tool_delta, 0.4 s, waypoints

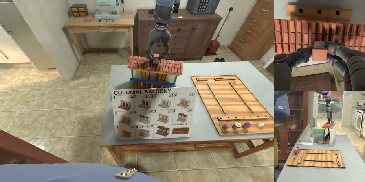R 116 423 637, 0 99 14, -98 -3 21, 20, tips 0 -21 176, 15 21 178, -15 21 177. Base. Camera 1481, 0 76 65, 100 0 0

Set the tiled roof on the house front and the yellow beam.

R501500510500500500486t500520492i500483494m500485495 B500500500
